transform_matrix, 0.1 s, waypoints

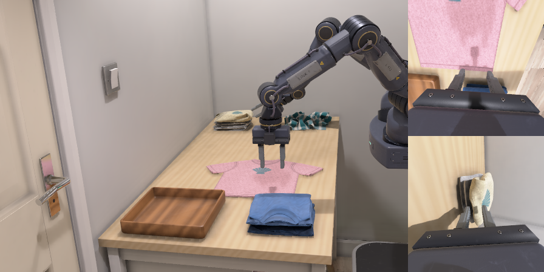R 679 -312 73, 88 -2 -47, 47 0 88, 27. L 488 461 103, 0 0 -100, -100 0 0, 51. Base. Camera 265 1873 634, 29 -92 -28, -96 -27 -8
right matrix: 0.013 0.467 0.884 0.679 1.000 0.004 -0.017 -0.312 -0.012 0.884 -0.467 0.073; gripper: 0.027
left matrix: 0.003 -1.000 0.002 0.488 -1.000 -0.003 -0.003 0.461 0.003 -0.002 -1.000 0.103; gripper: 0.051
base: 0.000 0.000 0.000

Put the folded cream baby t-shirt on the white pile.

right matrix: 0.014 0.477 0.879 0.663 1.000 0.004 -0.018 -0.310 -0.012 0.879 -0.477 0.083
left matrix: 0.011 -1.000 0.006 0.488 -1.000 -0.011 -0.004 0.462 0.004 -0.006 -1.000 0.103
